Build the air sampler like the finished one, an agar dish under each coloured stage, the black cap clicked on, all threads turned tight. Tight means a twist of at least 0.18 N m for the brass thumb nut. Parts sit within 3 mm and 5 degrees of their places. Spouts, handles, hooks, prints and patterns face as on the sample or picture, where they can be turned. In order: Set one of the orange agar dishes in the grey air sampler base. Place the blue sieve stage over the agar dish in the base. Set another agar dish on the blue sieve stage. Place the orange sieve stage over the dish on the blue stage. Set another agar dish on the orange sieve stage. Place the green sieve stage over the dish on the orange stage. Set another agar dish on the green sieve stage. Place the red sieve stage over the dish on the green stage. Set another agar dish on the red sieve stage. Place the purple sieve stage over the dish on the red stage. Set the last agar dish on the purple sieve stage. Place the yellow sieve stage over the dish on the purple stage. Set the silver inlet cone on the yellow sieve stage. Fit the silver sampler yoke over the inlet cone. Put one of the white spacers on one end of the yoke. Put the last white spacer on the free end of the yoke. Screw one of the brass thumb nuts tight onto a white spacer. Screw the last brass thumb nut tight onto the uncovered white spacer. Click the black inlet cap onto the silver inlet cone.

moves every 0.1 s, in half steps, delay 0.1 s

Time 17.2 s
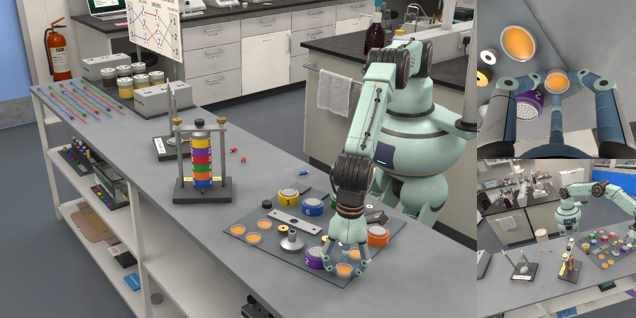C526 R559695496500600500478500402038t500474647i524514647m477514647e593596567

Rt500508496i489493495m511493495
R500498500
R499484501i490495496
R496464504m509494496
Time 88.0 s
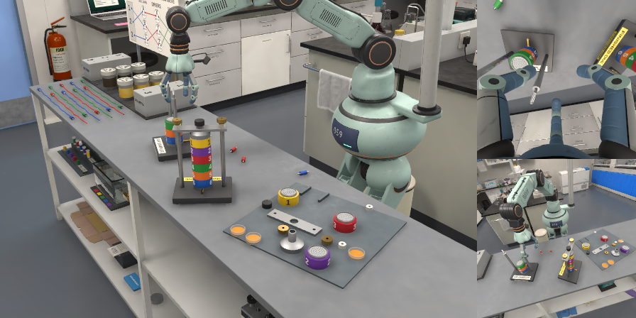C526 R453640648499600501486500401072t500457646i538521646m462522647e538559664

R556470407499492499500
R556474407499494499500t500504501i496498501m505498500
R559476410499494499500
R562474413t500505500i496498500m505497499
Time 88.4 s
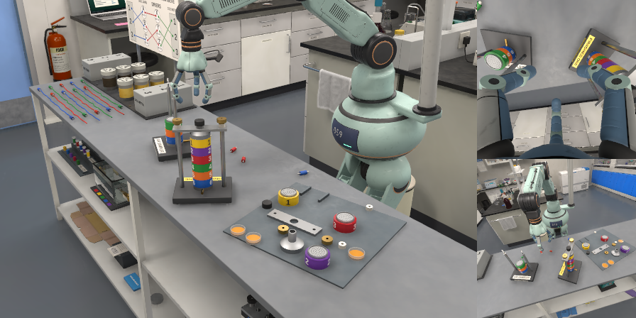C526 R465634627500600500491500400068t500458647i537521647m464521647e546552656

R566476417500500500500t500506500i495498500m505497500
R572480419500502500500i495498500m505497500
R573486418499504499500t500501500i498499500m501499500
R572492417t500505499i494496499m506496499
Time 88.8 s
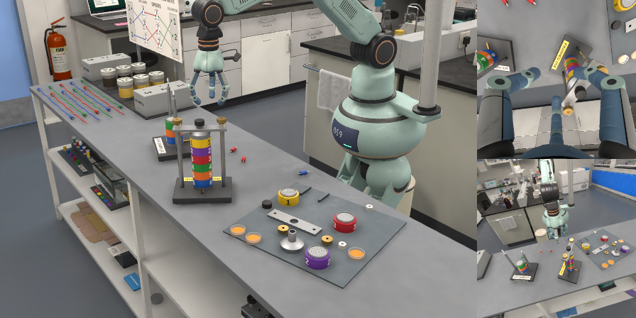C526 R481629609499600500491500400055t500465647i531518647m469518647e555546650

R570500418499502499500t500501500i499499500m501499500
R572508414500502500500t500501500
R570518415500504500500
R570530418499506499500
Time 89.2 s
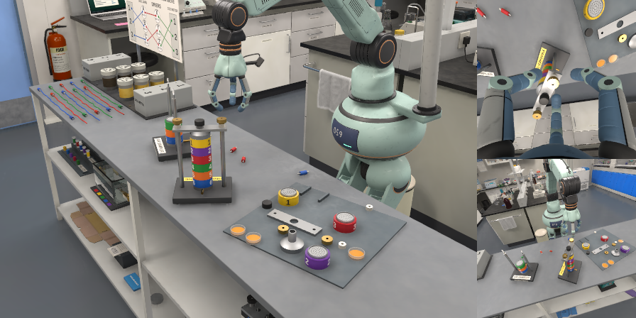C526 R496630591499600500489500401051t500466647i529517647m471516647e562545642

R569540422499506499500
R568546427499506499500
R567550428499506499500
R565552430499506499500
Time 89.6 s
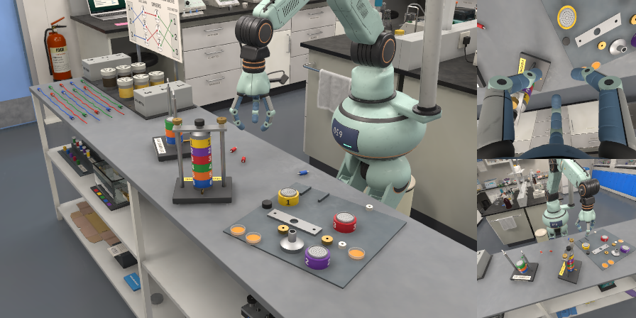C526 R509637576500600500485500401052t500466647i530517647m471517647e565547636

R568554429499506499500
R567552431500506500500
R565552430
R567554428499502499500
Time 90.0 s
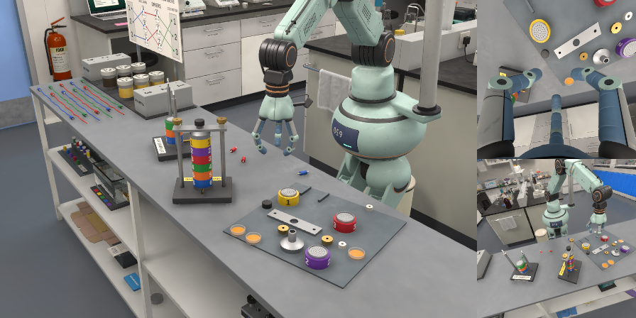C526 R524649560500600501480500402052t500466647i530517647m471517647e569552626

R567554428499502499500
R567552428497502500500
R565552430497502500500
R565552430
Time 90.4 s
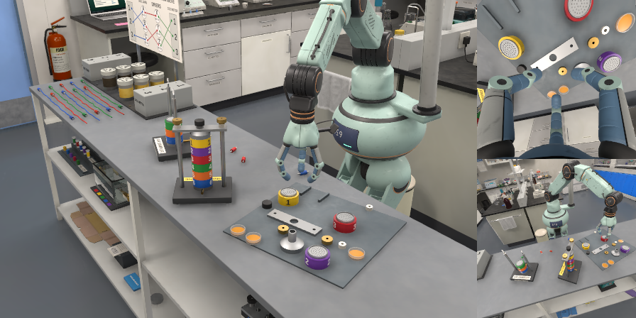C526 R540662543500600500478500402052t500466647i530517647m471517647e575564612

R567554428500502500500
R565554430
R565556430
R564554431
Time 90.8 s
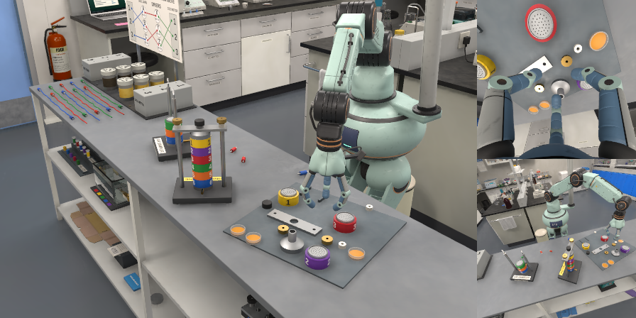C526 R555674527500600501477501403052t500466647i530517647m471517647e582581601

R560550435
R556548443499502499500
R541536459
R524526474
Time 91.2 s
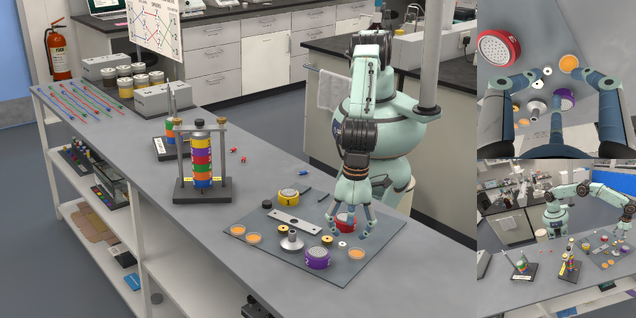C526 R567684514500600501476501403052t500466647i530517647m471517647e588600594

R512514487
hold
hold
hold
